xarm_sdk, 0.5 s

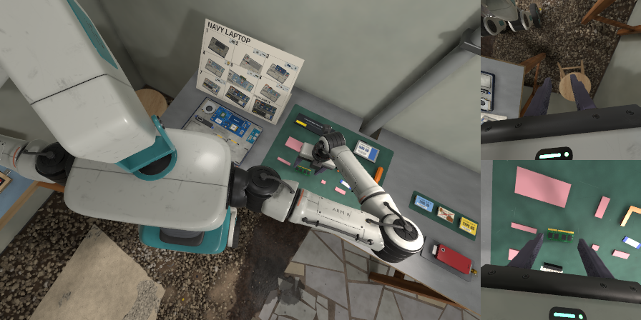R 236 -451 45, 0 0 -100, -25 -97 0, 78. L 340 401 216, 0 0 -100, -1 100 0, 42. Base. Camera -73 -191 940, 33 1 -95, 12 -99 3
right.set_servo_cartesian([236.3, -451.4, 44.9, -179.9, 0.1, -14.7])
right.set_gripper_position(516)
left.set_servo_cartesian([339.8, 401.3, 215.8, -179.7, 0.2, -179.7])
left.set_gripper_position(279)
base.move(0.0, 0.0, 0.0)

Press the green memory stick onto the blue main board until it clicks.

right.set_servo_cartesian([237.9, -449.4, 12.5, -179.9, 0.1, -14.7])
left.set_servo_cartesian([339.9, 401.3, 215.7, -179.7, 0.2, -179.7])
base.move(-0.1, 0.0, 0.0)
